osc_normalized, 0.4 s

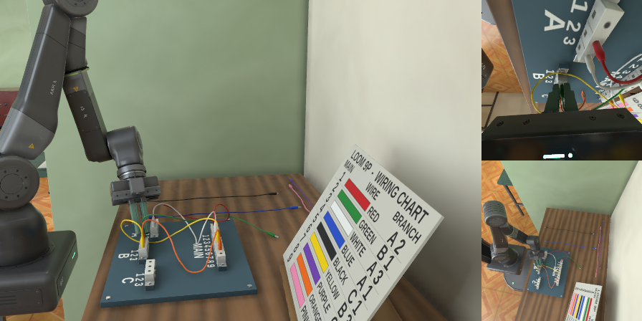R 349 -16 61, 16 -56 -81, 97 26 1, 8. Base. Camera 428 -1018 479, 15 96 -25, 99 -16 -1

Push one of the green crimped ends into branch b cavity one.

[0.003, -0.004, 0.010, 0.000, 0.000, 0.000, 0.65, 0.000, 0.000, 0.000]
